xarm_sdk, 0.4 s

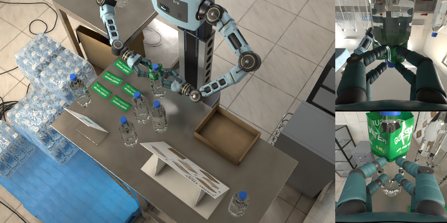R 369 26 167, -1 97 -25, 100 1 0, 15, tips 19 -16 131, 19 16 132, -19 15 131, -19 -15 131. L 368 119 228, 0 -100 1, 100 0 0, 17, tips 18 16 132, 19 -17 131, -19 -15 131, -19 15 131. Base. Camera 1160 855 1840, -35 -32 -88, -60 80 -5
right.set_servo_cartesian([369.1, 25.7, 167.3, -179.3, -75.3, 89.8])
right.set_gripper_position(114)
right.move_thumb(18.9, -15.6, 131.2)
right.move_index(18.6, 15.5, 131.9)
right.move_middle(-18.6, 15.1, 131.1)
right.move_ring(-18.6, -14.6, 131.1)
left.set_servo_cartesian([368.0, 118.6, 228.0, 38.4, 89.6, -51.5])
left.set_gripper_position(127)
left.move_thumb(18.1, 16.2, 131.6)
left.move_index(18.6, -16.7, 131.2)
left.move_middle(-18.6, -14.8, 131.2)
left.move_ring(-18.6, 14.9, 131.4)
base.move(0.0, 0.0, 0.0)

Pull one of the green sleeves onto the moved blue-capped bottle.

right.set_servo_cartesian([370.2, 27.8, 167.8, -178.9, -75.3, 89.2])
right.set_gripper_position(1)
right.move_thumb(19.3, -10.3, 129.7)
right.move_index(18.6, 12.8, 131.5)
right.move_middle(-18.6, 14.7, 131.2)
right.move_ring(-18.6, -14.6, 131.2)
left.set_servo_cartesian([367.3, 121.7, 214.1, -8.2, 89.7, -98.3])
left.set_gripper_position(0)
left.move_thumb(20.1, 10.2, 130.1)
left.move_index(18.6, -9.2, 129.1)
left.move_middle(-18.6, -14.9, 131.2)
left.move_ring(-18.6, 14.6, 131.3)
base.move(-0.1, 0.0, 0.0)
